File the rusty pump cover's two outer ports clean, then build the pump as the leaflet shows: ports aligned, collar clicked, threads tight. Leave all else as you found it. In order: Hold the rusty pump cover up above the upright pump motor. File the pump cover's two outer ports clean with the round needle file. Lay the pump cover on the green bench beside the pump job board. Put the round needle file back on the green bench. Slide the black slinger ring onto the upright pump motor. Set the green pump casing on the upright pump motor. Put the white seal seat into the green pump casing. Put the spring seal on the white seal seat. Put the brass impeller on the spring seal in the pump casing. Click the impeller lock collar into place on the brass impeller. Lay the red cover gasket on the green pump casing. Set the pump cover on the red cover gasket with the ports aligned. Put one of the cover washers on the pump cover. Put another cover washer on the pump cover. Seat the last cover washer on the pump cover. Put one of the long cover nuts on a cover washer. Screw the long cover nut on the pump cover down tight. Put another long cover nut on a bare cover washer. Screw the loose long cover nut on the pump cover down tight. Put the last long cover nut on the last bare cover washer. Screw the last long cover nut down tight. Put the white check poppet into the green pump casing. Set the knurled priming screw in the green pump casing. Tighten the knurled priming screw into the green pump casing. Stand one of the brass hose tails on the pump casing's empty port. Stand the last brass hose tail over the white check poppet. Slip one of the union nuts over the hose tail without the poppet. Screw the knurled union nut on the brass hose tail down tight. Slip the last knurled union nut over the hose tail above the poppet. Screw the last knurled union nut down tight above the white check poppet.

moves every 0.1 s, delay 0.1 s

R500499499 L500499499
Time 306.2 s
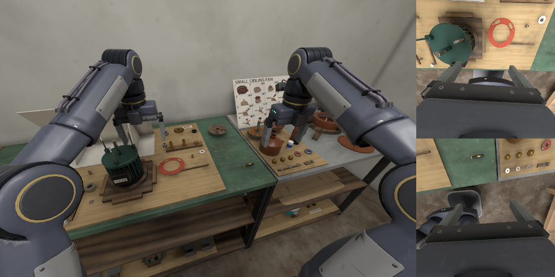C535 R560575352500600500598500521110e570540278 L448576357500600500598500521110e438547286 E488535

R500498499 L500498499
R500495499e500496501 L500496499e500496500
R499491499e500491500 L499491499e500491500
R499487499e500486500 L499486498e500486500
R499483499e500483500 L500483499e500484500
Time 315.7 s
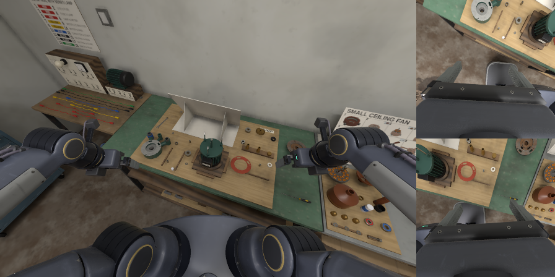C551 R574618319500595531600499503110e578541225 L425618317500595531600500500110e413547224 E500552

R488499528499478492500
R486499534499473490500
R484499538499469489500
R483498541499467489500
R482498542499467489500
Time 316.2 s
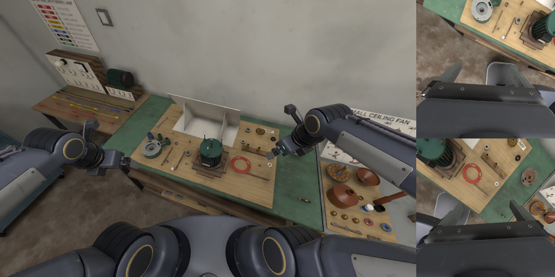C551 R566618339502596529580481557110e581536247 L425619317500595531600500500110e413547223 E500552

R482499541499467488500
R483499540499467489500
R482499541499466489500
R482499541498467489500
R482499541498466489500
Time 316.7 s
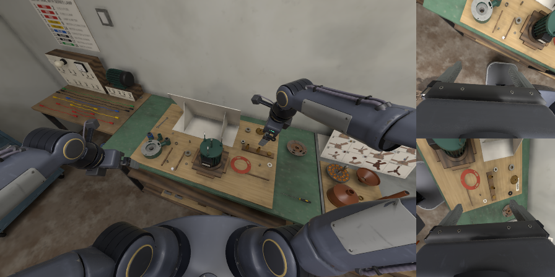C551 R557617359504596527533473590110e577536272 L425619317500595531600500500110e413547223 E500552

R483499541498466489500
R483499541498466489500
R483500541498466490500
R483500541498466490500
R483500541498466490500
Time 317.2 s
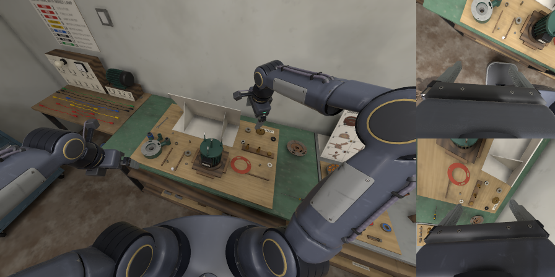C551 R548618381506596525468478592110e571542295 L425619317500595531600500500110e413547223 E500552

R482500540498466490500
R483500540498467490500
R483500540498467490500
R483500538497468491500
R485500533498471492500
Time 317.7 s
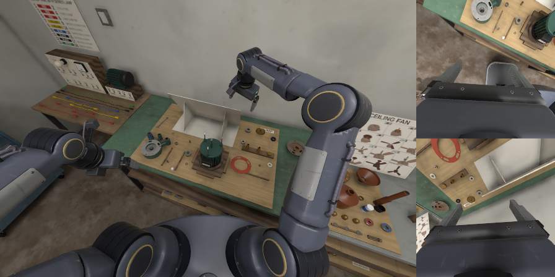C551 R539618403508597524418493556110e563556316 L425619317500595531600500500110e413547223 E500552

R489499526499478494500
R492499519499484495500
R497499509499491497500
R499499502
hold
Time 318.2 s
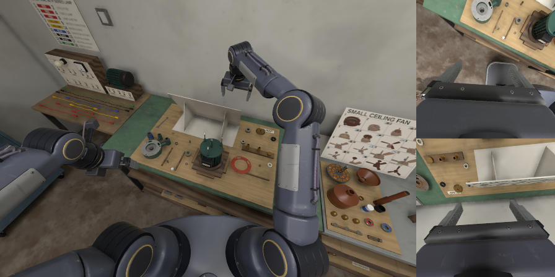C551 R535618412509597523406501534110e556564324 L425619317500595531600500500110e413547222 E500552

hold
R501500499
hold
R505502498501504500460
R511506496501510500460
R519511494501518499460
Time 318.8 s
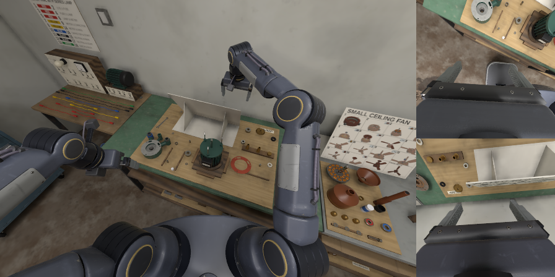C551 R536619412510597524407500538110e557563323 L425619317500595531600500500110e413547223 E500552

R525515493501525498500
R530519491502529497460
R533521490504531496460
R535522489506533496460
R534521489507534496460
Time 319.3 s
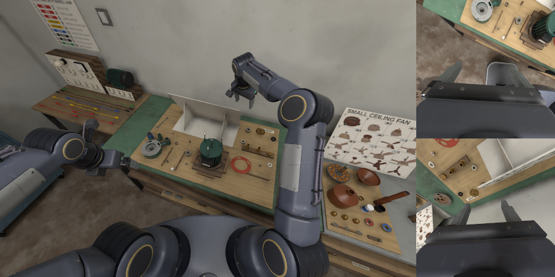C551 R551629408526595519437501577065e559562322 L425619317500595531600500500110e413547223 E500552

R535521489508534495500
R534522490509533495500
R534522489510532494500
R534522489511531494500
R534522489512531493500
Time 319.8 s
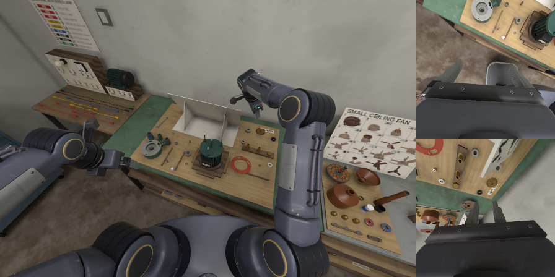C551 R569641402545588513492489599030e557562323 L425619317500595531600500500110e413547223 E500552

R533521490513531493500
R531520491515530493500
R530519491516529492500
R530520490516527492500
R533524489516525492500
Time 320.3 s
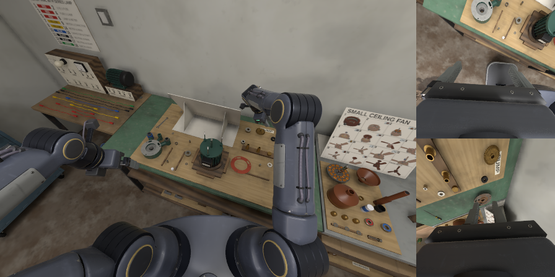C551 R586652398561579506542462583030e553568327 L425619317500595531600500500110e413547223 E500552

R535528489517524492500
R533531490518524491500
R531534490520525490500
R531537490521525489500
R531538489522523489500
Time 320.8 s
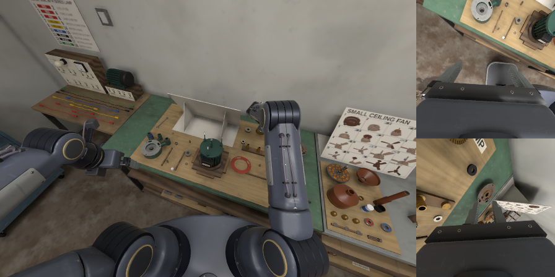C551 R603669393575566498561432540030e549583335 L425619317500595531600500500110e413547223 E500552

R528534491520519490500
R524529492518516492500
R518522494514512494500
R512514496509508496500
hold
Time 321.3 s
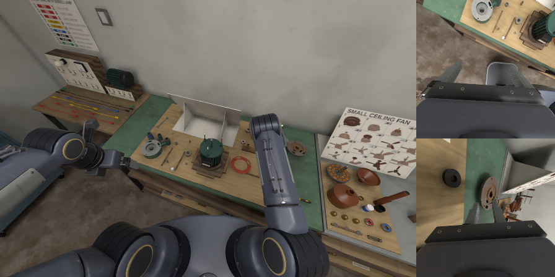C551 R616685389583555493555417498030e548599339 L425619317500595531600500500110e413547222 E500552

R501500498
hold
hold
hold
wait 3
R504508498
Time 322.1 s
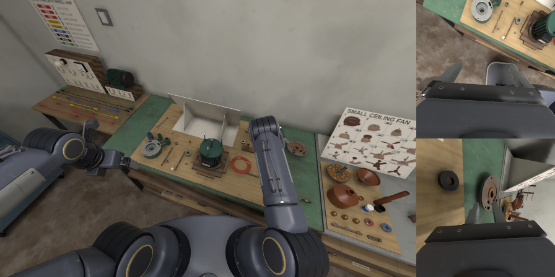C551 R617686388583555493555416496030e548599339 L425619317500595531600500500110e413547223 E500552

R508516497
R510517497500500499500
R510512498
R510507499
R510502499
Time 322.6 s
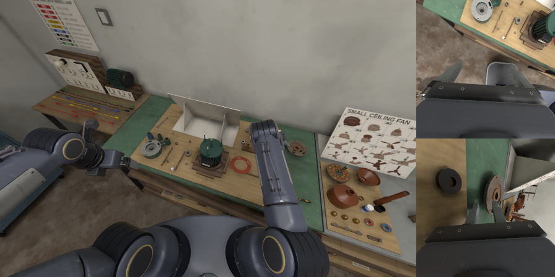C551 R621692388584554493554416496030e551606340 L425619317500595531600500500110e413547222 E500552

R510500498
R511499498
R511499498
R510499499
R506500499
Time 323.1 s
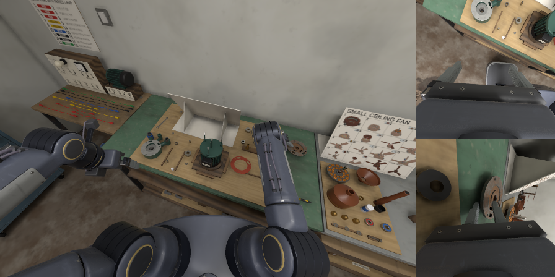C551 R627693387584554493554416496030e554606340 L425619317500595531600500500110e413547222 E500552

hold
hold
R500499499500500500494
hold
hold
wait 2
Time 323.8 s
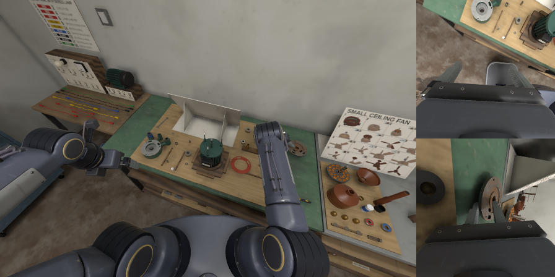C551 R627693387584554493554416496024e554606340 L425619317500595531600500500110e413547222 E500552

R500499499501500500494
hold
R500498499500500500494
hold
hold
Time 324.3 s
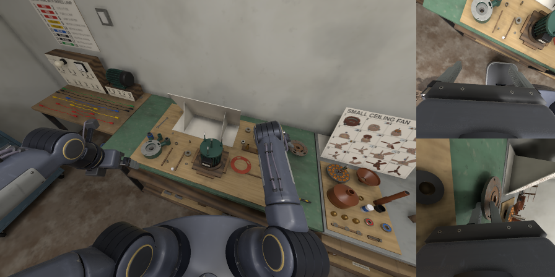C551 R627692387584554493553416495018e554606340 L425619317500595531600500500110e413547223 E500552

R499502499500500501504
hold
hold
R499497499500500503490 L509500504501496494490
R498492499500499504500 L518502510502491488500
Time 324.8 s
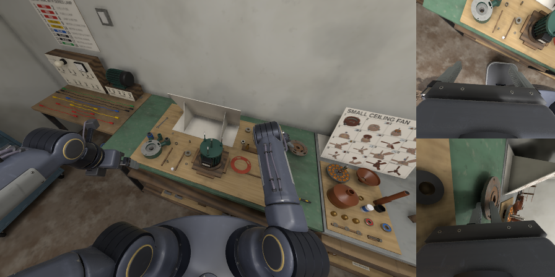C551 R628691387585552493552415496016e554606341 L426619318503595532600497502110e413546223 E500552

R496491500501499506492 L527504515503487482500
R494489500501499507493 L533504519503484477500
R490483499500498508493 L537503521502483473500
R484478498500497509494 L541504523500482471500
R475474495501497510495 L542504523498482470500
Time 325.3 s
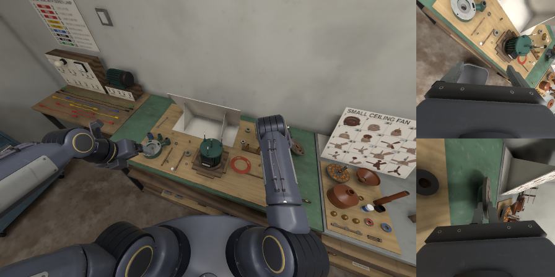C551 R622682387579561496561421498007e553593338 L446622329534585539582452532100e413542233 E500552

R468474492501497510500 L541503522497483469500
R465470490501497509500e497455482 L538502521495485470500
R465472489501496509500e498459481 L534502519494487473500
R467474490501496508500e496464481 L533501518493489475500
R467474490500497507500e496468481 L532501517492490475500
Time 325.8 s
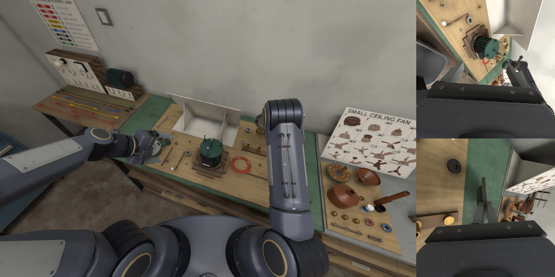C551 R604669382567574503574433501008e551571328 L465623340562566542539427556100e418536252 E500552

R465474489500497507500 L533501519491490473500e537488554
R461472488501496508500 L536501521490491471500e542494563
R459470488501496509500 L537500522488492469500e540502566
R458469488501495509500 L534499520486493468500e531511564
R458470488501495509500 L529498516485495468500e522516558
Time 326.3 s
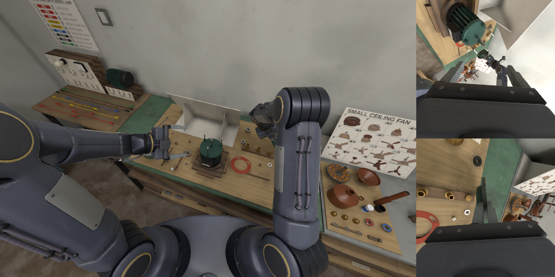C551 R582655376553585508584447507008e551554315 L483624351584536541491435576100e437535283 E500552

R458470487502496509500 L522496509484497469500e513519551
R458470487502496509500 L516494504484499471500
R458469488502495508500 L511494502485501474500
R459470488501495508500 L509495501487502478500
R458470488501495509500 L507497500490502484500
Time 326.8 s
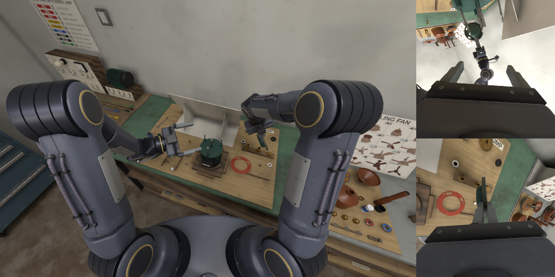C551 R562642370538591514591460513008e554542300 L491622354593507536469466589100e440545304 E500552

R457469488502495509500 L505497500494502490500
R457469488502496509500 L502498499497501495500
R457469488502496510500
R458469488502495509500
R457468487503495509500
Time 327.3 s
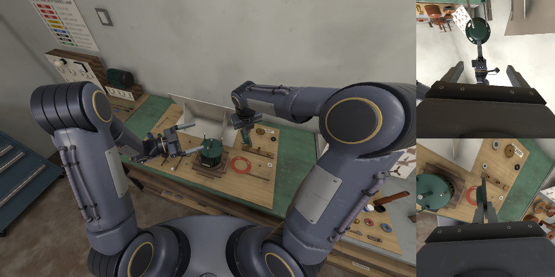C551 R539627364520596519595476521008e557536288 L492622354594500534467475591100e440548308 E500552

R457470488503495509500
R457472488503495510500
R457476487503495510500
R458481487503495509500
R462486489503495509500
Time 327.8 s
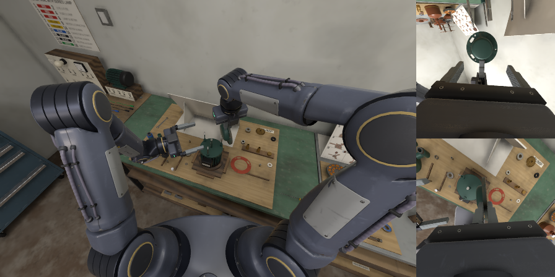C551 R516614358501597525595492529008e558534282 L492622354594500534467475591100e440548308 E500552

R469490491502496508500
R476493492502496506500
R483495494502497504500
R492497496
hold
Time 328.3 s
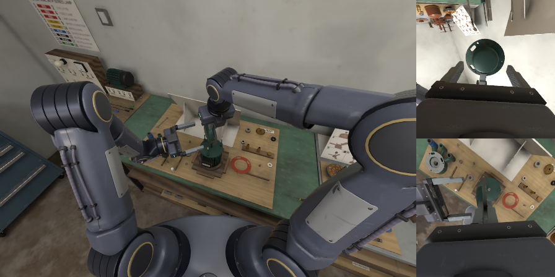C551 R504611355490596528594500534008e558534281 L492622354594500534467475591100e440548308 E500552

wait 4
L501499498
hold
hold
hold
L508498501500500500492
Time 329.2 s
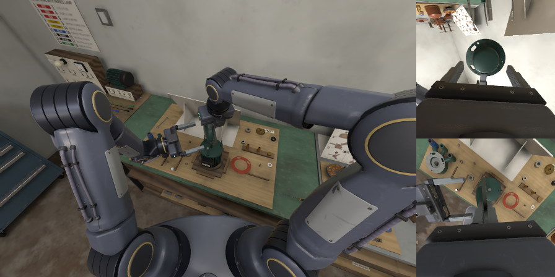C551 R504611355490596528594500534008e558534281 L492622354594500534467475591100e440548308 E500552

L516498504
L517498505
L514498504499500500500
L511499502
L509499502
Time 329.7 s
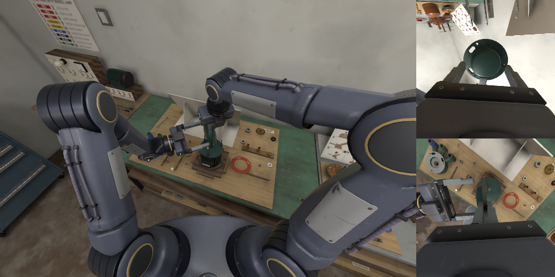C551 R504612355490596528594500534008e558534281 L499621356594500534467476591092e443548308 E500552

L509499502e509501502
L509499502
L506500501
hold
hold
